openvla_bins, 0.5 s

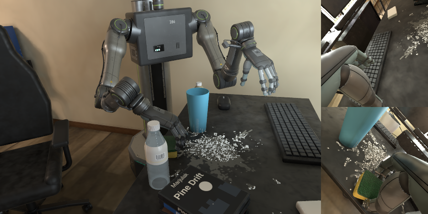R 30 133 801, 14 93 33, 99 -11 -12, 54, tips 18 19 148, 25 91 149, 5 91 149, -15 87 145, -33 88 130. L 396 -84 945, 8 91 41, -40 -35 85, 114, tips 18 13 147, 25 -124 148, 5 -124 149, -15 -125 145, -33 -123 122. Camera 471, -8 -91 -41

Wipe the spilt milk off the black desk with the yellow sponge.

131 115 157 127 131 129 89 128 128 128 128 128 128 128 128 128 128 128 128 128 128 128 128 128 128 128 128 128 255 128 128 128 128 128 128 128 128 128 128 128 128 128 128 128
